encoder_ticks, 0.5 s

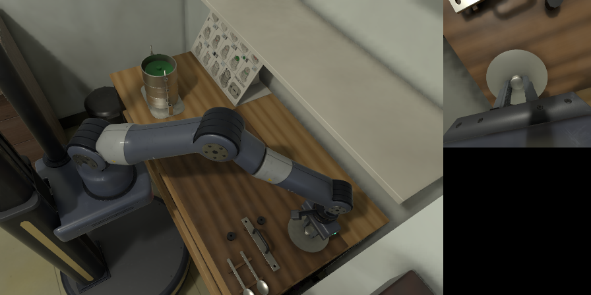R joints 43 70 40 1 70 -39, 528 -435 38, 1 1 -100, 8 100 1, 27. Torso joints 453. Base. Camera 69 -564 907, 35 48 -80, 86 -51 7
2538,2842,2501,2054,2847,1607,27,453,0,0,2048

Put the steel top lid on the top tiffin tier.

2476,2662,2763,2054,2766,1669,1,453,0,0,2048
